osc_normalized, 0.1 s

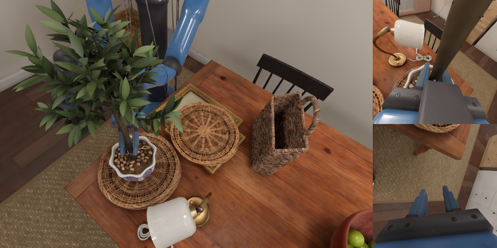R 489 -350 133, 48 -15 -87, 82 -27 50, 40. L 727 -95 253, 87 -4 -50, -5 -100 0, 28. Camera 986 5 812, -52 14 -84, 12 99 9

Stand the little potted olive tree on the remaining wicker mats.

[0.000, 0.000, 0.000, 0.000, 0.000, 0.000, 0.16, 0.000, -0.004, -0.017, 0.000, 0.000, 0.000, 1.00]
